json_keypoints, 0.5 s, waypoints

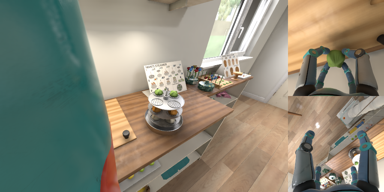R 412 -73 550, 0 0 -100, 0 100 0, 126, tips 0 -73 123, 72 0 123, 0 72 123, -72 0 123. L -37 776 61, 6 16 -99, -93 -35 -12, 44, tips 0 29 123, 30 0 123, 0 -29 123, -29 0 123. Base. Head 60 32. Camera 121 78 472, 42 74 -53, 87 -50 0
{"right": {"points": [412.3, -73.0, 670.5, 412.0, -146.1, 550.5, 412.0, 0.0, 550.5], "thumb": [0.0, -72.6, 123.2], "index": [72.4, 0.0, 123.3], "middle": [0.0, 72.4, 123.3], "ring": [-72.4, 0.0, 123.3]}, "left": {"points": [-44.3, 756.5, 178.8, -66.6, 764.6, 56.8, -6.7, 786.8, 64.3], "thumb": [0.0, 28.6, 123.2], "index": [29.5, 0.0, 122.9], "middle": [0.0, -29.1, 123.3], "ring": [-29.1, 0.0, 123.4]}, "base": [0.0, 0.0, 0.000], "head": [1.048, 0.557]}

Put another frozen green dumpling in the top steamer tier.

{"right": {"points": [412.0, -73.5, 670.3, 411.7, -146.5, 550.3, 411.6, -0.4, 550.3]}, "left": {"points": [6.8, 678.9, 228.5, -8.5, 690.2, 107.5, 39.4, 699.7, 112.2], "thumb": [0.0, 26.0, 123.2], "index": [26.7, 0.0, 123.0], "middle": [0.0, -26.8, 123.2], "ring": [-26.2, 0.0, 123.2]}, "head": [1.046, 0.558]}
